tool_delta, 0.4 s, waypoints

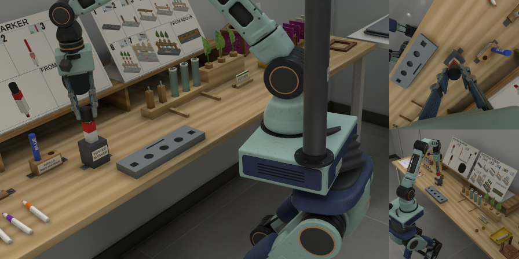R -356 622 1344, 1 100 1, -98 1 -20, 31. Base. Camera 1572, -4 47 88, 100 8 0

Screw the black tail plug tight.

R500499501500500601489 B500500500
